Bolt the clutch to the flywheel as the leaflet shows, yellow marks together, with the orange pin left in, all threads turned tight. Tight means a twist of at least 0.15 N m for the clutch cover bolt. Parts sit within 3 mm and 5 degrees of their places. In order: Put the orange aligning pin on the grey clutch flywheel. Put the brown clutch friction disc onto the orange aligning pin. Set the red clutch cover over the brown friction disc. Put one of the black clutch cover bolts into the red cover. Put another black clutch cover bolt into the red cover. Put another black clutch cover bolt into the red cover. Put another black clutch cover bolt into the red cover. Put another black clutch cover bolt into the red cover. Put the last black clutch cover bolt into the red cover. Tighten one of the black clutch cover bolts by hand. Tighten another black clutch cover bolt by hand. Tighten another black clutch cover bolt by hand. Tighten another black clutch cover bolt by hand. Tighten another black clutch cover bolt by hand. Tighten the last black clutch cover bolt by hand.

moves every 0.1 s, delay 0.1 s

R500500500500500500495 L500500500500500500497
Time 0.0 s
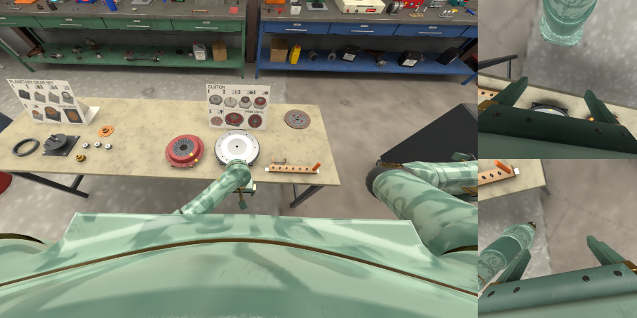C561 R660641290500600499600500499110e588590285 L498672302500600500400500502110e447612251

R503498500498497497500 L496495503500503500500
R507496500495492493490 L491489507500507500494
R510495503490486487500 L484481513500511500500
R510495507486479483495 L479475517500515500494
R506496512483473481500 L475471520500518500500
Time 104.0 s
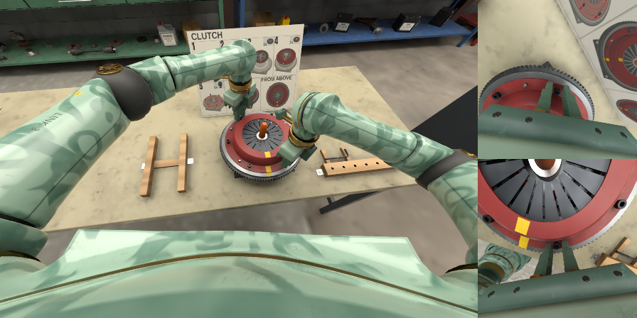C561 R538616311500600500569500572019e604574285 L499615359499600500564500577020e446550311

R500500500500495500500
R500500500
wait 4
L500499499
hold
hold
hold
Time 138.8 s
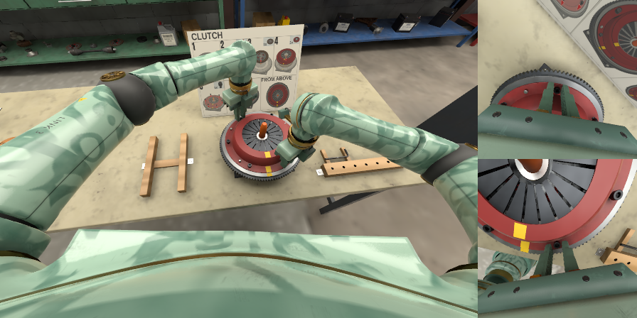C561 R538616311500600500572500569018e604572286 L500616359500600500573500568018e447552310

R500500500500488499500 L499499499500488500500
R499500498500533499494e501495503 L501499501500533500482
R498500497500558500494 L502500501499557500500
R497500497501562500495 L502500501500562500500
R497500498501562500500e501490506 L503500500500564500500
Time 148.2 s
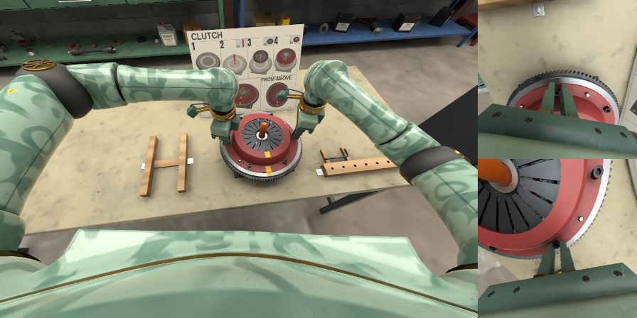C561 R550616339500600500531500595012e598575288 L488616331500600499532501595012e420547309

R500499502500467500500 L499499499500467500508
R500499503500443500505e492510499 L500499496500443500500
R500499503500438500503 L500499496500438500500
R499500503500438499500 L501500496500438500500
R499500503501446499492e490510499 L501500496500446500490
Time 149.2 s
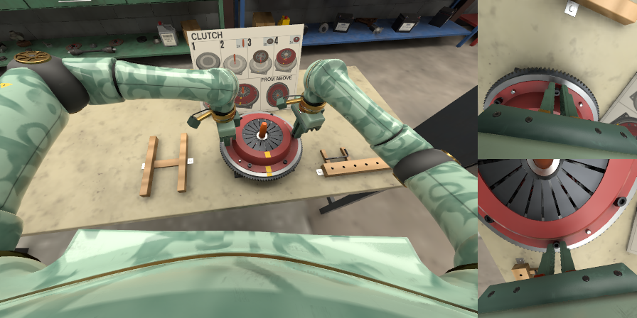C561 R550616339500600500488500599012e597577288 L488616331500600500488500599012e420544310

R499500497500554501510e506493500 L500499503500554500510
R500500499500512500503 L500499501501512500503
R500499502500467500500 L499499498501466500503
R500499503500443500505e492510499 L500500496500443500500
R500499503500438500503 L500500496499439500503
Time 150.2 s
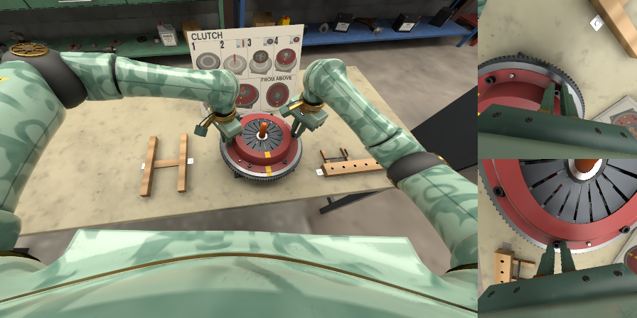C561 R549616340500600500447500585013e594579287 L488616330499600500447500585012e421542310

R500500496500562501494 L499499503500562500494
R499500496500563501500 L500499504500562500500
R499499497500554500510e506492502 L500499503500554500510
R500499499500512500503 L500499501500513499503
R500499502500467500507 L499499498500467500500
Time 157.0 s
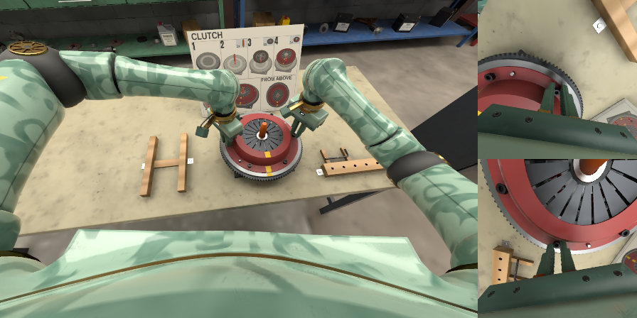C561 R549616340500600500440500580013e595579288 L488616330500600500441499580012e421542310

R500500497500562501500 L499499504500562500494
R500500496500562501500 L500499504500562500500
R499500497500553500510e506492501 L501499503500553500510
R500500499500513500503 L500499501500512500503
R500500502500467500500 L500500498500467500500
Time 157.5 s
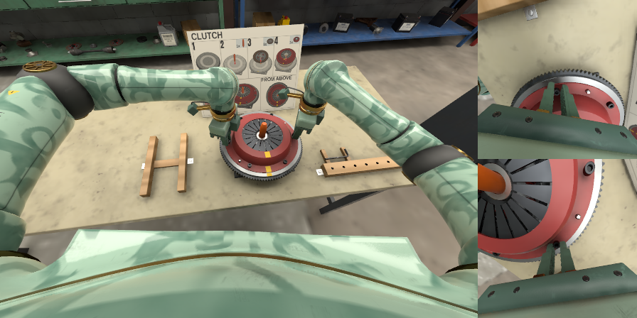C561 R549616338500600500542499591022e599574288 L488616332500600500543500590022e420548309

R500499503500443500500e492510499 L500500496500443500505
R500499503500438499503 L501499496500438500503
R499500503500438499500 L501499496500438500500
R498500502500447499492e490510499 L501499496500447500492
R500499500500488500500 L500500499500488500500
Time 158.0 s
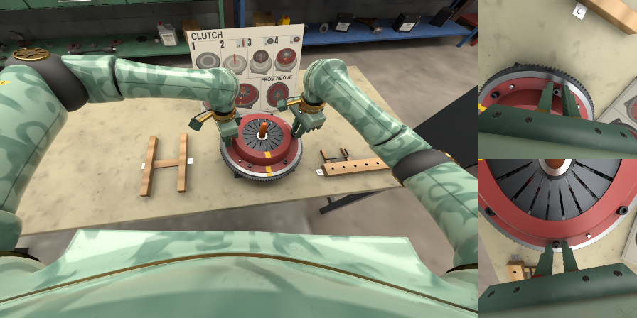C561 R549616340500600500455500589018e596578288 L488616330500600500455500589018e421543310

R501499498500533500484 L499500501500533500494
R501499497501557500500e509491500 L498500502500557500494
R500499496501563501500 L499500503500562500494
R500499496500563501500 L499500503500562500500
R499499497500554500510e506491502 L500500503500554500510
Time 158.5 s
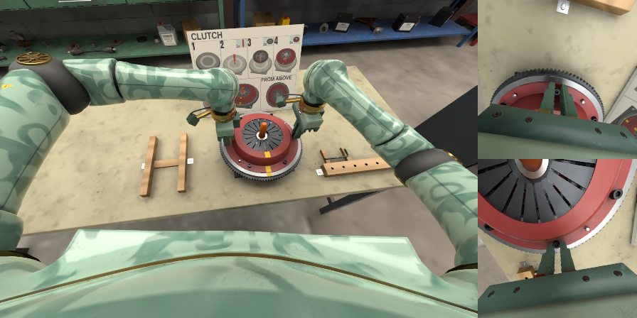C561 R550616339500600501499499600012e598576288 L488616331500600500500500600012e420546310

R499499499500512500503 L499500501500512500503
R500499502500467500500 L499500499501467500508
R501500503499443500504e492510499 L500499497500443500500
R500500503499439499503 L501499496500438500500
R499500503500438499500 L501500496500438500500
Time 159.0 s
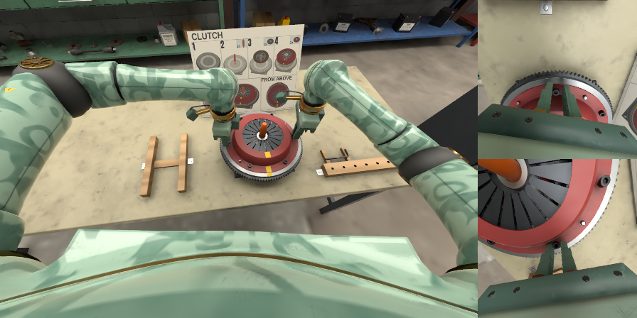C561 R550616339500600500487500599019e597577288 L488616331500600500488500599020e420544310

R498500502501446500492e491510498 L501500496500446500490
R500499500501488500500 L500499499500488500500
R500499498500533500494 L499499501499533500494
R501499497500557500494e509491501 L499499503499557500494
R500499497500562501494 L499499503500562500494
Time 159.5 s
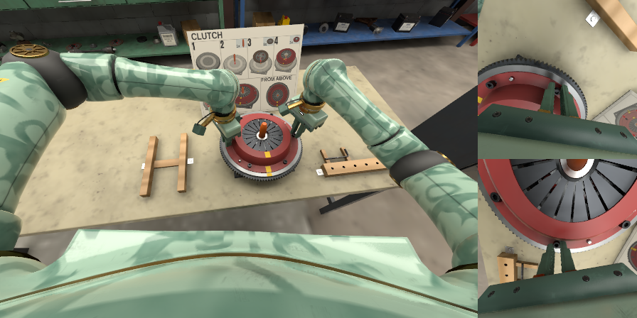C561 R549616340500600500466500594012e597577288 L488616330500600500466500594012e420544310

R499499496500563501500 L500499504501563500500
R499499497500555500510e506492501 L500499503501554500510
R499499499500513500503 L500499501501512500503
R500499502500467500500 L499499499500467500508
R501500503500443500500 L499499498500443500500
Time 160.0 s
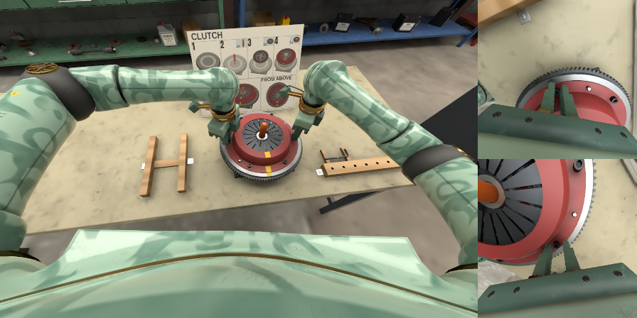C561 R549616339500600500531500595015e598575288 L488616331500600500531500595012e420547309

R500500503500438499503e491512498 L500499497500437500500
R499500503500438499500 L501500496500437500500
R498500502500446500492 L502500496500446500490
R500499500500487500500 L500499498500488500500
R501499498501533500486e505496500 L499499501500533500494
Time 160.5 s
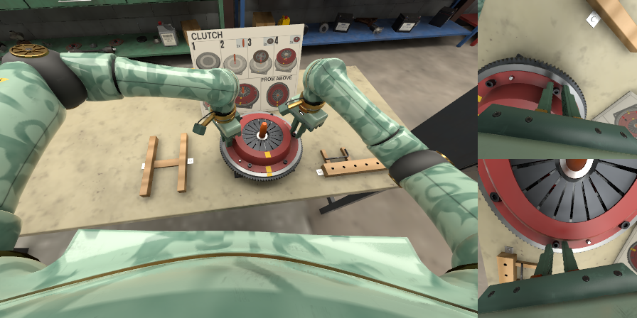C561 R549616340500600500440500580014e595579288 L488616330500600500440500580013e421542310

R501500497501557500500 L499499503500557500494
R500500497501563500500 L499499503500562500494
R499500496500563501500e508490501 L500499504500563500500
R499500497500554501510e505493501 L500499503500554500510
R499499499500513500503 L500499501501512500503
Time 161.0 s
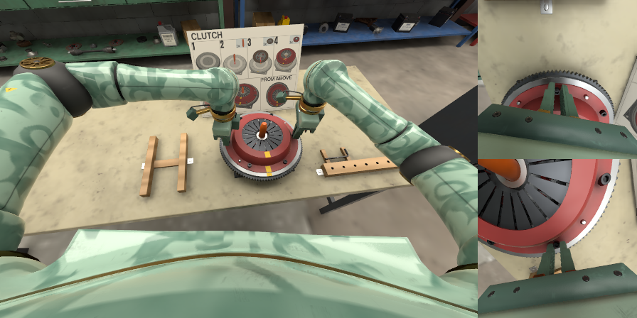C561 R549616339500600501521499598012e599575288 L488616331500600499522501598012e420547310

R500499502500467500500 L499499499501467500506
R500499503500443500500e492510498 L500499496500443500500
R501500502500442499504 L500499496500442499500
R500500501500462499500 L500500497500462500500
R500500500500486500500 L500500499500486500500
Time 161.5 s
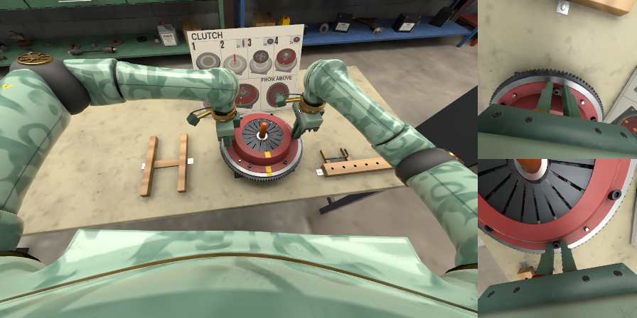C561 R549616340500600500478500598018e597577288 L488616331500600500478500598020e420544310

hold
hold
R500499500
hold
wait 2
R499499501500475500500e494506500 L500500498499475500500
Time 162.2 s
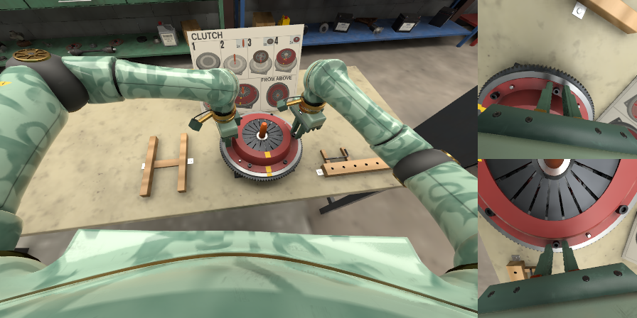C561 R550616340500600500466500594019e597577288 L488616331500600500466500594020e420544310

R498499502500458499491 L501500497499458500490
R499500500500488499500 L500499499500488500500
R501500497500533500485e506495500 L499499501500533500487
R501500497500558501500 L499499502500558500500
R500500496500562501500 L499499503500562500500
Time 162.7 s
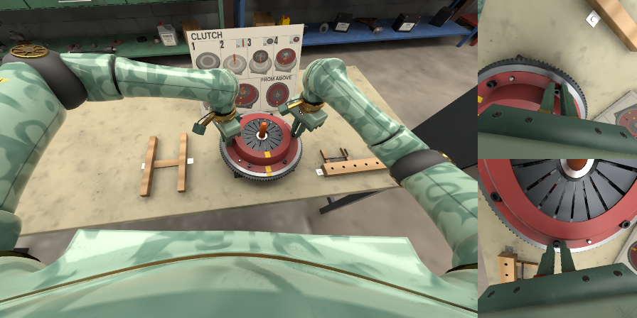C561 R550616340500600500466500594012e597577288 L488616330500600499466500594012e420544310

R499500496500562500500e507491501 L500499503500562500500
R499500497500554500510e505494501 L500499503501553500510
R499500499500512500503 L500499501501512500503
R500500502500467500497 L499500498500467500497
R500499503500443500500e492510498 L500500496500443499500
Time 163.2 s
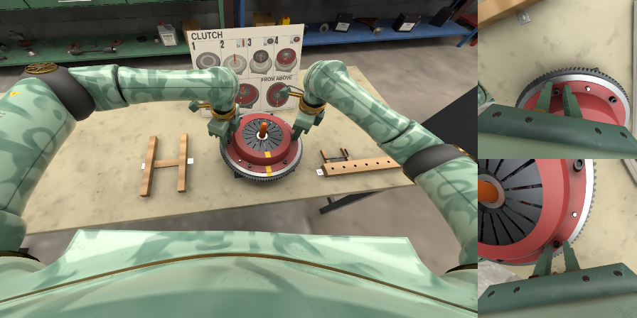C561 R549616338501600500530500595015e599574288 L488616331500600500531500595015e420547309

R500500503500438500500 L500500496500438500500
R499500503500437500500 L501499496500437500500
R499500502500446499491e491509499 L502499497499446500491
R500499500501488499500 L500499499500488500500
R500499498501533500486 L498499501500533500485
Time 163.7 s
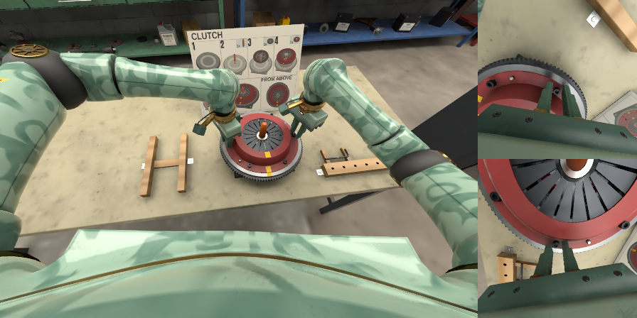C561 R549616340500600500440500580015e595579288 L488616330500600500440500580015e421542310

R500499497500558501500e509491500 L498499502500557500500
R500499496500563501500 L499499503500562500500
R499499496500562500500 L500499503500562500500
R499499497500555500510e506492502 L500499503500554500510
R499499499500512500503 L500499501500512500503
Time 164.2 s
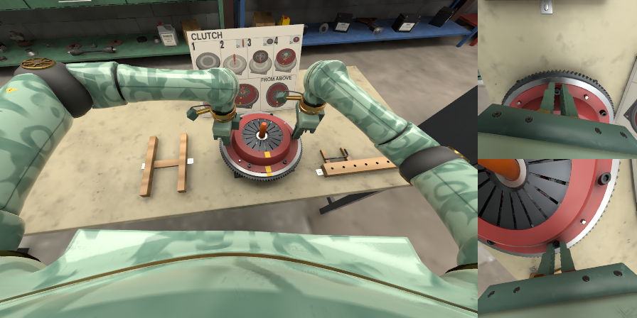C561 R550616339501600500522500598012e599574288 L488616331500600500522500598012e420547309

R500499502500467500503 L499500498500467500497
R500499503500443500500 L500500496500443500500
R500500503500438500503e491512498 L500500496500438500500
R499500503500438500500 L501499496500438500500
R498500502500446499492 L501499496500446500491
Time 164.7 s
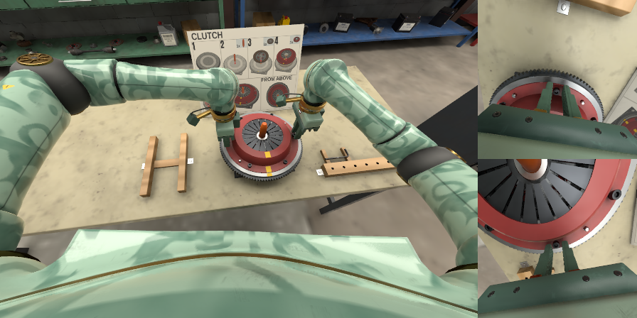C561 R550616340500600500477500597018e597577288 L488616331500600500477500597019e420544310

R500499500500488499500e497502499 L500499499500488500500
R501499499501533500494 L499500501500533500487
R501499497501557501494 L499500502500557500500
R501499497501563501494e510490501 L499500503500562500500
R500499496500562500500 L500500503500562500500
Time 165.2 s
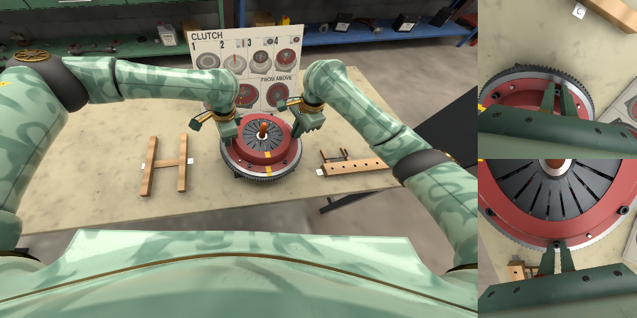C561 R549616339500600500488500599012e598576288 L488616331500600500488500599012e420546310

R499499497500554500510 L500500503500554500510
R500499499500512500503e501499500 L500500501500512500503
R500499501500467500506 L500500498500467500497
R500500502499443500500 L500499496500443500500
R500500503500438499500e490511499 L500499496500438500500
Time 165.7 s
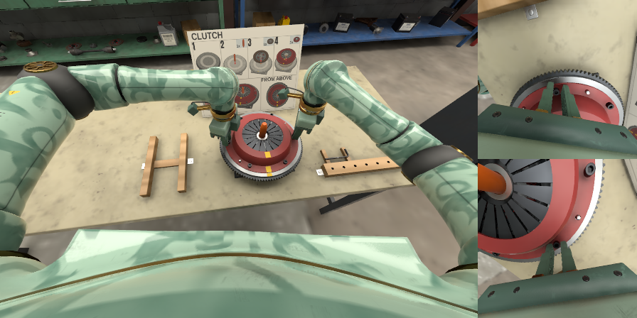C561 R549616339500600500510500600019e598575288 L488616331500600499510501599019e420546310

R499499503500438499500 L501499496500438500500
R498500502500446500491 L502499497500446500491
R500500501500488500500e498503499 L500499499500488500500
R501500499501533500488 L499500501500533500481
R501500497501557500500e508492500 L499500502500557500500
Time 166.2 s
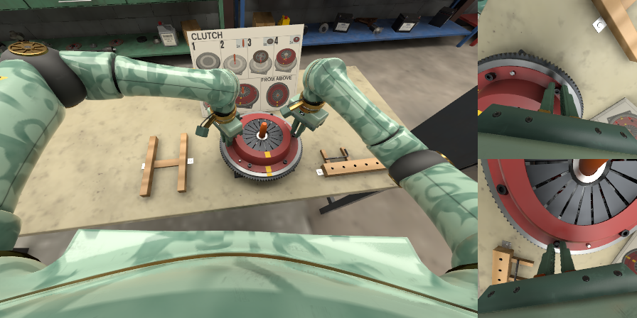C561 R549616340500600500447500585011e596578288 L488616330500600500447500585012e421543310

R501500497501563500500 L499500503500562500500
R500500496500563500500 L500500503500562500500
R499500497500554501510e506493502 L500500503500554500510
R500500499500512500504 L500500501500513500503
R500500501500467500504 L500500498500467500500
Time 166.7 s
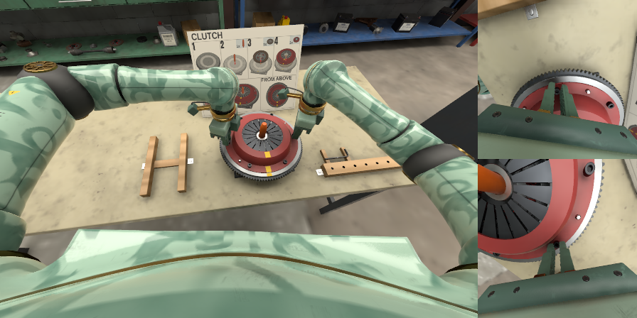C561 R549616338500600501543499590021e599574288 L488616332500600499543500590022e420548309

R500499503500443500500e492509499 L500499496500443500500
R500500503500438499503 L500499496500438500503
R499500503500438499500e489511499 L501499496500437500500
R498500502500446499492 L501499497500446500492
R500500500500487500500 L500499499500488500500
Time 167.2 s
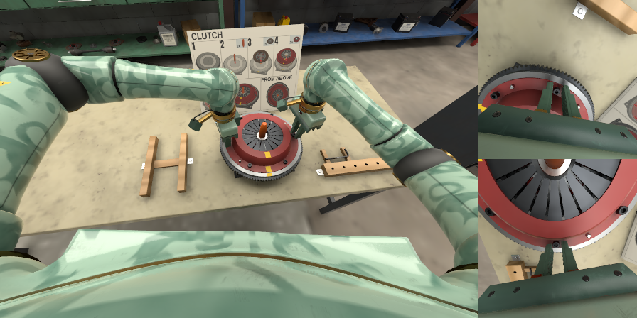C561 R549616340500600500455500590018e596578288 L488616330500600500455500589018e421543310

R501499499501533500494e505495500 L499500501499533500488
R501499497501557500494 L499500502500557500500
R501500497500564500494 L499500503500563500500
R500500496500563501500e508491501 L500500503500563500500
R500500497500554501510e506494501 L500500503500554500510
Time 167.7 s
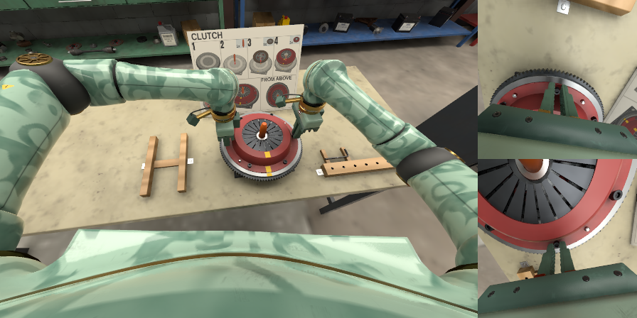C561 R549616339500600500499500600011e598575288 L488616331500600500499500600012e420546310

R500500499500512500504 L500500501500511500503
R501500501500467499507 L500500498500467500500
R500499503500443500500e492509499 L500499497501443500505
R499499503500438500500 L500499496500438500503
R499500503500438499500e489511498 L501499496500437500500
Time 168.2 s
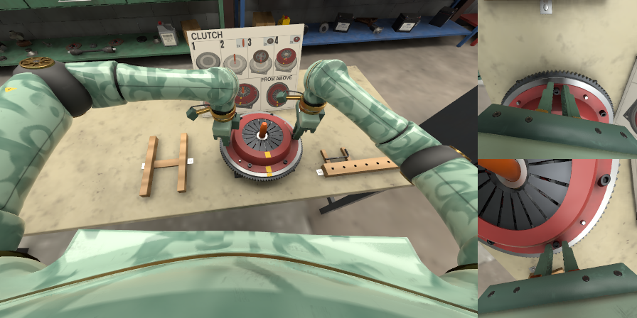C561 R549616339500600500499500600019e598575288 L488616331500600500499500600020e420546310

R499500502500446499491 L501500496500446500492
R500500500500487500500 L500499499500487500500
R500499499501533500488e505496501 L499499501499533500494
R501499497501558500500 L499499502499558500494
R500500497500563500500e509491501 L499499503500563500494
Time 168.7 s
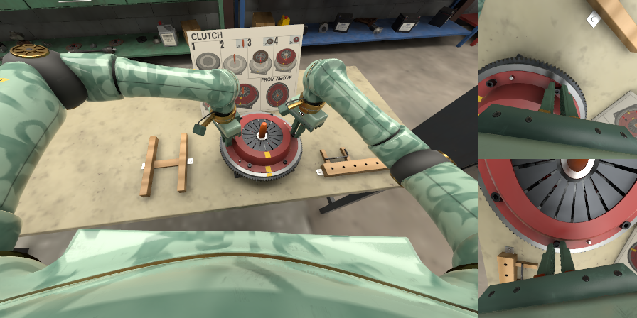C561 R549616340500600500465500594011e597577288 L488616330500600500465500594012e420544310

R499500496500563501500 L500500503500563500500
R499500497500554501504 L500499503501553500510
R499500499500513500500e501499500 L500499501501513500503
R500499502500467499505 L499500498500467500500
R500499502500443500500 L500500496500443500505
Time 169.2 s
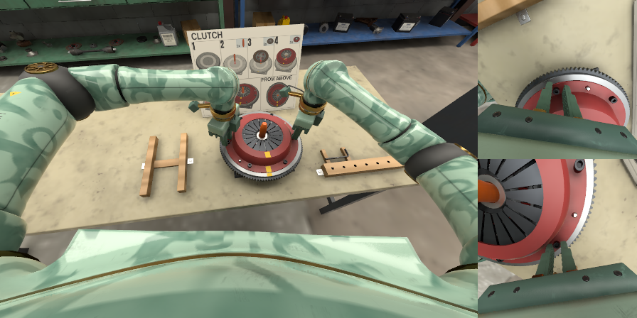C561 R549616338500600500538500593015e599574288 L488616331500600500538500592015e420548309

R501499503500443500500e492510498 L500499496500442500500
R500500502500463500500 L500499498500463500500
L500500499500485500500
hold
hold
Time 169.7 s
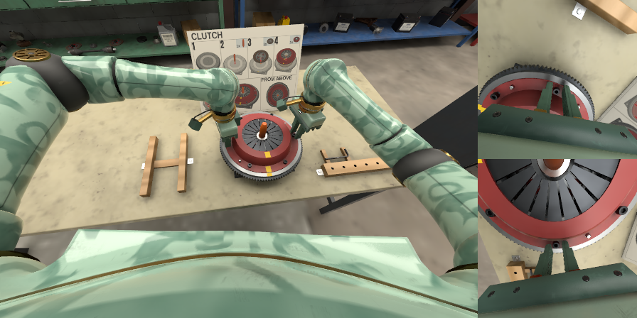C561 R549616340500600500466500594020e596577288 L488616330500600500465500594020e421543310

R501499499
hold
hold
hold
R499500501500474499500 L501499498500476499500
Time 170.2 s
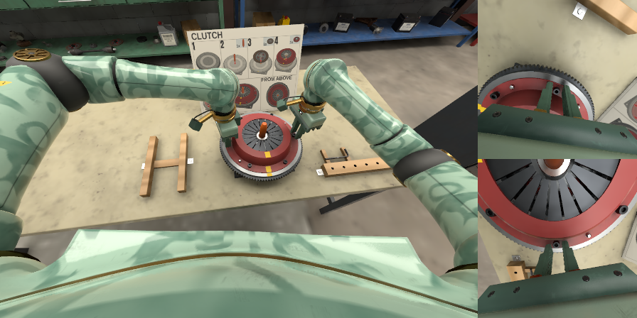C561 R549616340500600500466500594020e597577288 L488616330500600500466500594020e421543310

R499500502500458499490 L501499497500459499490
R499500500500488500500e497503499 L500499499500488500500
R500499498501533500488 L499500501500533500485
R501499497501557500500e508493500 L499500502500557500500
R500500497500563501500 L499500503500563500500
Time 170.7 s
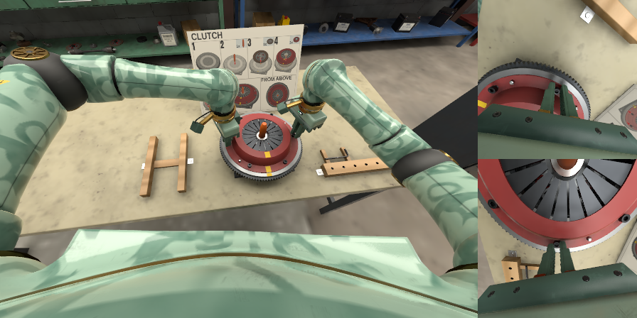C561 R549616340501600500466500594011e596578288 L488616330500600500466500594012e420543310

R499500496500563501500 L500500503500563500500
R499500497500554501510 L500500503500554500510
R499500499500512500504e501500500 L500500501501512500504
R500500502500466500500 L499501498501467500500
R501499503500443500503 L500500496500443500505
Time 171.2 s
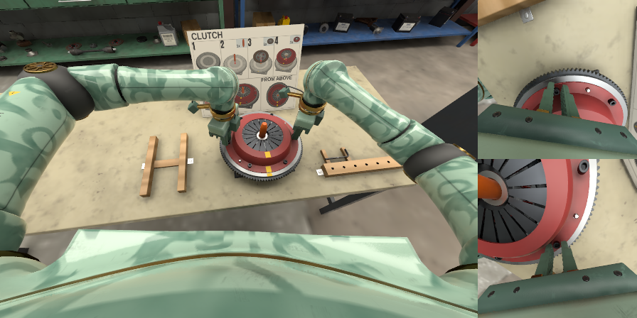C561 R549616338500600500531500595015e600573288 L488616331500600500531500595015e420548309

R500499503500438499503e491510498 L501499496500437500503
R499499502500438499500 L501499496500438500500
R498500502500445500491 L501499497500446500491
R500500500500488500500e497504499 L500499499499488500500
R501500499501533500494 L499500501499533500494
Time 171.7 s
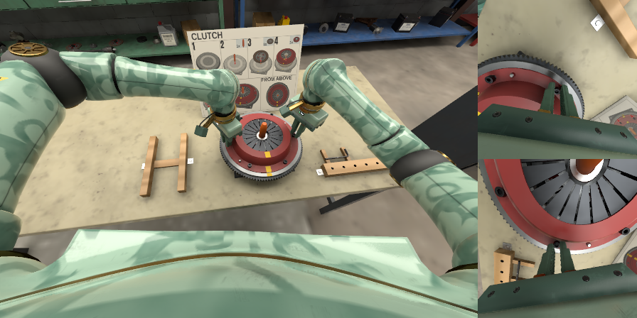C561 R549616340500600500436500577011e595578288 L488616330500600500437499578012e421542310

R501500497501557500494 L499500502500557500494
R501500497500563500495e509490501 L499500503500562500494
R500500496500563500500 L500500503500563500500
R499500497500554500510 L500500503500554500510
R500500499500513500504 L500499501500512500503
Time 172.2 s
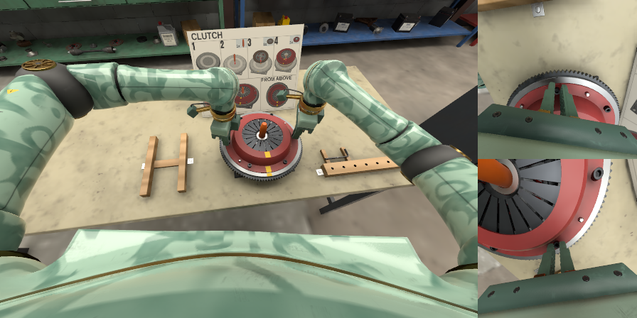C561 R549616338501600500531499595021e599574288 L488616331500600499532501595012e420547309

R500499502500467500500e495507498 L500499498500466500500
R500499503500443500505 L500499496500443500504
R500499503500438500503 L500500496500439500503
R499499503500437499500e490511499 L501500496500438500500
R498500502500446499492 L502499497500446500492
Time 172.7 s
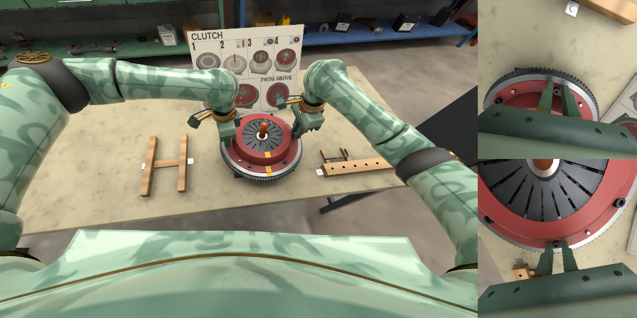C561 R549616340500600500465500594018e597576288 L488616330500600500466500594018e420544310

R500500500500488500500 L500499499500488500500
R501500499501534500494e505495500 L499499501500533500494
R501499498501558500494 L499499502500557500494
R501499497501563500495 L499499503500563500494
R500499496500563501500e508491501 L500499503500563500500
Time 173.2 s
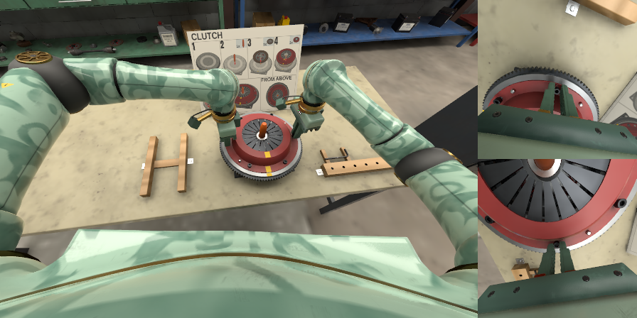C561 R549616339500600500487500599011e597577288 L488616331500600500488500599012e420544310

R499499497500555501510e506494501 L500499503500554500510
R500499499500514500504 L500499501500513500503
R501500501500468499500 L499500498500467500500
R500500503500443500505e492509498 L500499496500443500505
R499500503500438500503 L500499496500438500503
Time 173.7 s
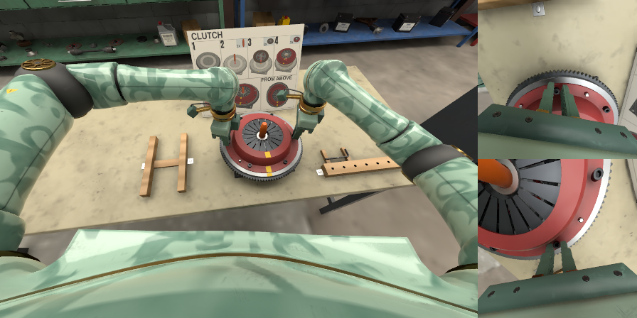C561 R549616339500600500499500600020e598575288 L488616331500600500499500600020e420546310

R499499503500437499500e490511499 L501499496500438500500
R499499502500446499492 L501500496500446500490
R500500500500487500500 L500500499500487500500
R500500499501533500494e505496500 L499500502500533500480
R501500497501557500494 L498500503500557500500
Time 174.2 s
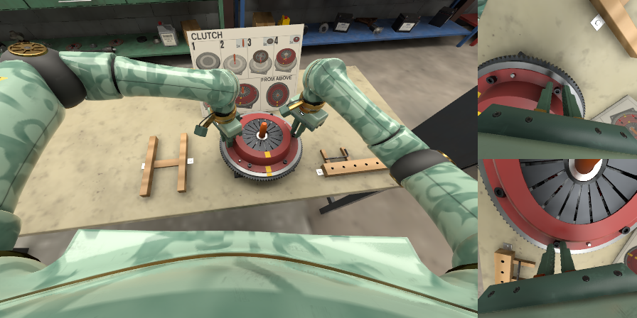C561 R549616340500600500456500590011e596577288 L488616330500600500457500590012e420543310

R500500497500562501494 L500499503500562500500
R499500496500563501500e507491501 L500499503500562500500
R499500497500554500510e504493501 L501499503500554500503
R499500499500512500504 L500499501500512500500
R500499502500467500500 L500500498500467500505
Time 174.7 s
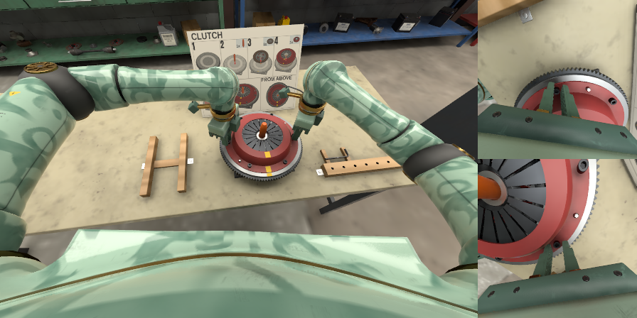C561 R549616338501600500542499591021e599574288 L488616332500600500543500590015e420548309

R500499502500443500505e493510498 L500500496500443500500
R500499503500438500503 L500499496500438500500
R499500503500438499500 L501499496500438500500
R498500503500446499492e490510499 L501500496500446500490
R500500500500487500500 L500500499500487500500
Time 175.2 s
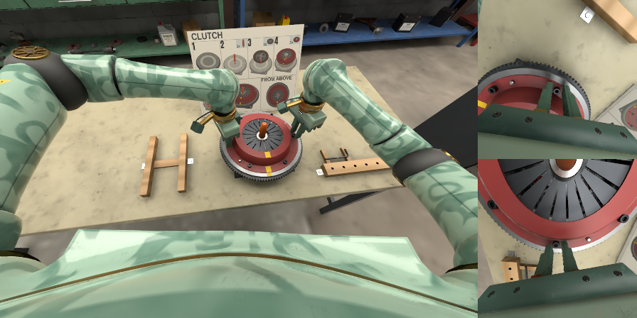C561 R549616340500600500439500580011e595578288 L488616330500600501440499580012e421542310

R501500499501533500494 L499500501499533500494
R501500498501558500494e509492501 L499500502499557500494
R501500497501563500495 L499500503500562500494
R500500497500563501500 L500500503500563500500
R500500497500555501510e506492501 L500500503500554500510
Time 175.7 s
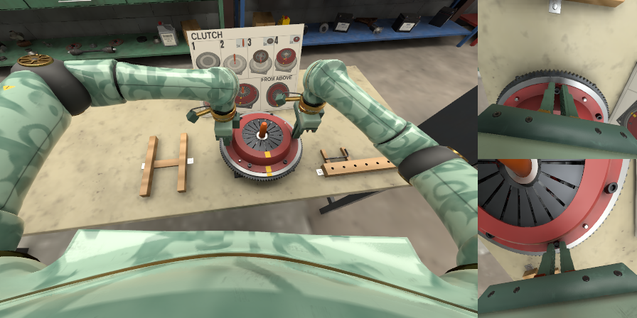C561 R549616339500600501521499598011e599574288 L488616331500600499522501598012e420547310

R500499499500513500504 L500500501500512500503
R500499501500467500500 L499500499501467500507
R500499502500443500503e492509498 L500499496500443500500
R500500503500438499503 L500499496500438500500
R499500503500437499500 L501499496500438500500
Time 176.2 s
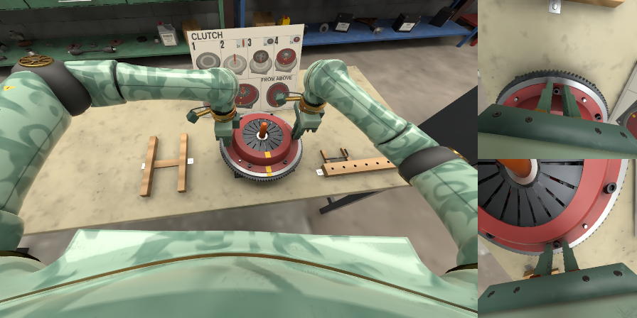C561 R549616339500600500487500599020e598575288 L488616331500600500487500599019e420546310

R498500503500446499492e491510500 L501500496500446500491
R500500500500488500500 L500499499500488500500
R501500499501533500494 L499500501499533500494
R501499498501558500494e508492500 L499500502500557500494
R501499497501563500495 L500500503500562500494
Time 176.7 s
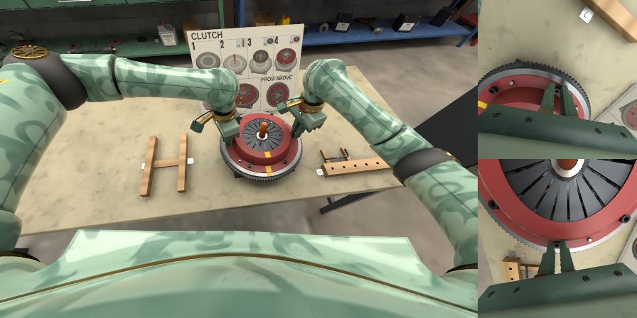C561 R549616340500600500465500594011e596577288 L488616330500600500466500594012e421543310

R500499497500563501500 L500500503500562500500
R499499497500555501510e507491501 L501500503500554500510
R500499499500513500504 L500500501500512500503
R500499501500467500500 L500500498500467500497
R500500502500442500500e492510498 L500499496501443500500
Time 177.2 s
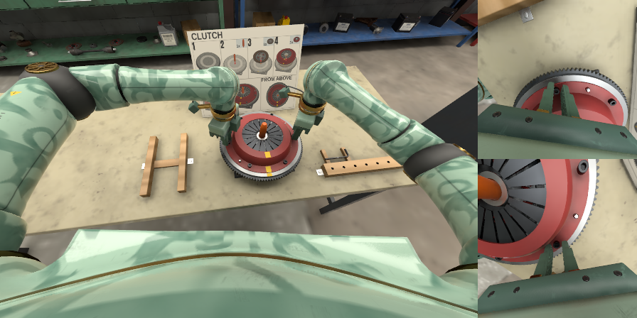C561 R549616339500600500521500598015e599574288 L488616331500600499521501598018e420547309

R500500503500442499505 L500499496500442500500
R500500502500463499500 L500499497500463500500
R500499500500486500500 L500500499500486500500
hold
hold
